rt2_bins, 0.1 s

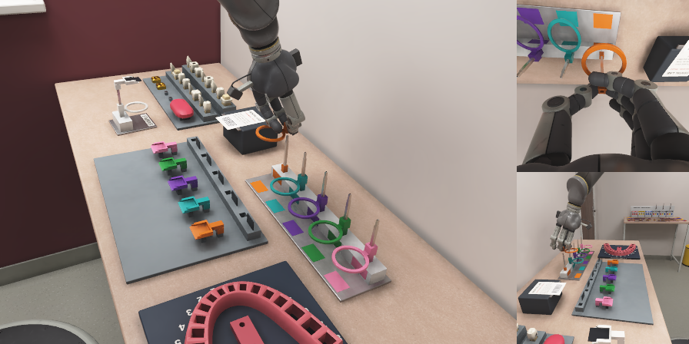R 702 342 1027, 29 24 -93, -56 83 5, 10, tips 0 -19 176, 30 -12 158, 0 14 176, -30 24 178. Base. Camera 722 -515 1463, -8 83 -56, 99 12 4

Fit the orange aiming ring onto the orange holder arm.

0 128 128 124 124 122 128 255 128 128 128 128 128 128 128 128 128 128 128 128 128 128 128
